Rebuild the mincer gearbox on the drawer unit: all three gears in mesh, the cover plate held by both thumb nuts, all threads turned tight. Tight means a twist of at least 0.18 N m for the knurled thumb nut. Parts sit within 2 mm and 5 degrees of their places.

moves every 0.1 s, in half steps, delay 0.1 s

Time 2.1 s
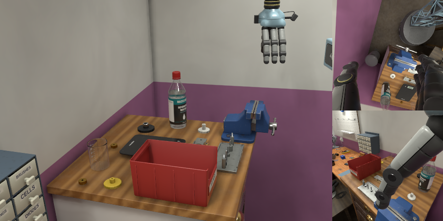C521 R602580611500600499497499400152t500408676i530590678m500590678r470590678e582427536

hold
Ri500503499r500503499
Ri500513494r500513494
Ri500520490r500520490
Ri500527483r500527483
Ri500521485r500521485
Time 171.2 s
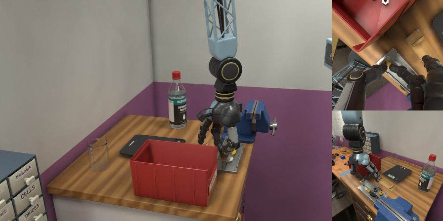C521 R544637518500600500456500590004t500487672i530603672m500514675r470603672e542453511

Rt500472505i500516489m500525504r500514490
Rt500480502i500511491m500514501r500509493
Rt500492500m500510501r500506495
Rt500499500m500510502
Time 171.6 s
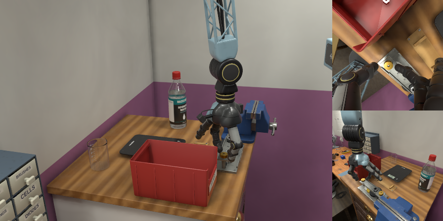C521 R545638517500600500457500590045t500461676i530623659m500530677r470623659e541454511

Rt500502500m500511502
Rm500512503
R498494501m500513503
R498480501m500514503
R497456503m500513502
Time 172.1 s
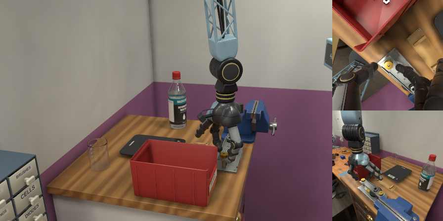C521 R544637517500600500457500590051t500462676i530625657m500536678r470625657e542453511

R500424503m500499500
R501400502m500494499
R502390499m500493499
R499398498e609414536
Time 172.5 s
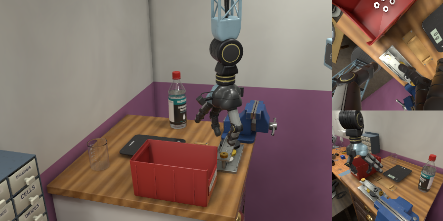C521 R545621518499600500457499590053t500462676i530625657m500539679r470625657e553440513

R499414498e598432538
R500438503e574454529
R498460501e547472518
R499480498e527488514
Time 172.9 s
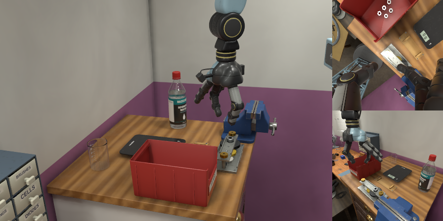C521 R545605518500600501457499590051t500462676i530625657m500536678r470625657e572425517

Re511496509
hold
hold
hold
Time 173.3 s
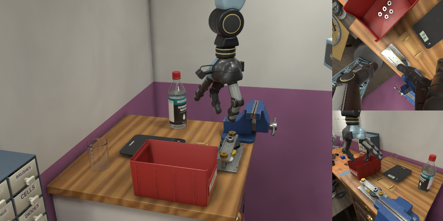C521 R544603518500600500457500590051t500462676i530625657m500536678r470625657e575423519

hold
hold
hold
hold
